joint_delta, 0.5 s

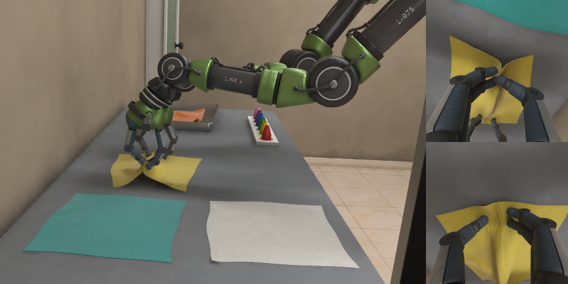R joints -12 29 63 -12 -54 -161, 699 -110 17, -1 0 -100, -100 5 1, 31, tips 0 -24 145, 12 25 146, -12 24 146. L joints -14 32 64 -13 -58 -160, 708 80 51, -1 0 -100, 100 5 -1, 0, tips 0 4 141, 12 -7 144, -12 -7 144. Torso joints 675. Base. Camera 600 1062 397, -5 -96 -28, -100 4 5

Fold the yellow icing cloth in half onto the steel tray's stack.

R500498495499506502490t500504501i500496501m500495501 L500500501500499500500t500482490i500516492m500518491
